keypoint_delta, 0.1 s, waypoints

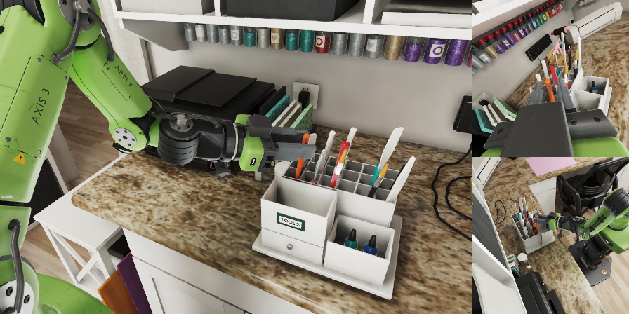R 104 314 495, 95 24 22, 17 22 -96, 27. Camera 553, -3 56 83, 100 6 0

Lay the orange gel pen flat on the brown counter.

R502499500499504501500503501
